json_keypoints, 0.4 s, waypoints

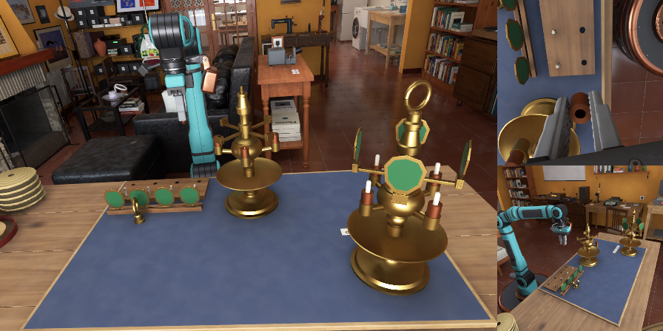R 500 182 1104, 1 -1 -100, -91 -41 0, 20. Base. Camera 1294 641 1405, -83 -29 -47, -28 96 -8
{"arm": {"points": [499.0, 183.1, 1224.0, 517.7, 190.6, 1104.0, 481.6, 174.2, 1104.0]}, "base": [0.0, 0.0, 0.000]}

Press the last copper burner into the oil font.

{"arm": {"points": [478.0, 314.6, 1265.7, 484.4, 322.2, 1145.6, 472.4, 305.7, 1145.7]}, "base": [0.0, -0.1, 0.000]}
